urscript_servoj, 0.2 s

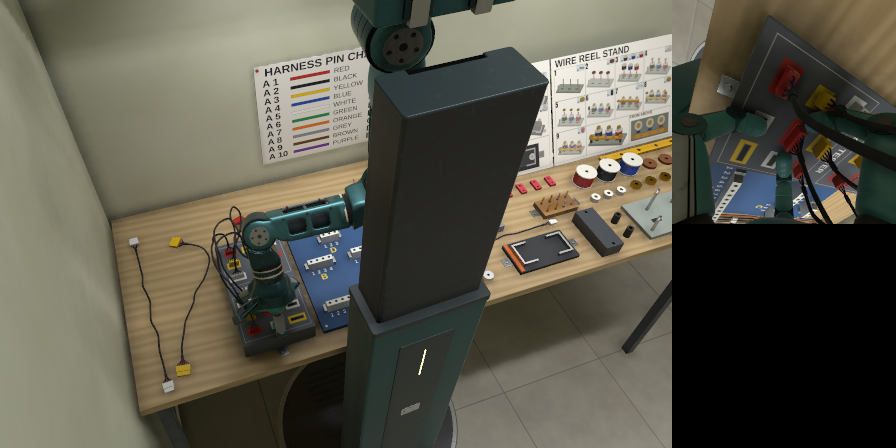R joints -82 -10 94 32 -89 82, 75 230 823, 14 -1 -99, 99 -3 14, 44, tips 0 -28 133, 28 16 136, -27 16 136. Torso joints 830. Base. Camera -631 385 1924, 61 -26 -75, -38 -93 2
servoj([-1.4304, -0.1714, 1.6452, 0.5555, -1.5534, 1.4327])
rq_move(178)
set_thumb([0.000, -0.028, 0.133])
set_index([0.028, 0.016, 0.136])
set_middle([-0.027, 0.016, 0.136])
set_torso([0.830])
set_base([0.000, 0.000, 0.0000])

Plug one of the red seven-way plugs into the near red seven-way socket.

servoj([-1.4464, -0.1615, 1.6253, 0.5491, -1.5438, 1.4437])
rq_move(164)
set_thumb([0.000, -0.038, 0.139])
set_index([0.030, 0.018, 0.136])
set_base([0.000, 0.000, 0.0002])
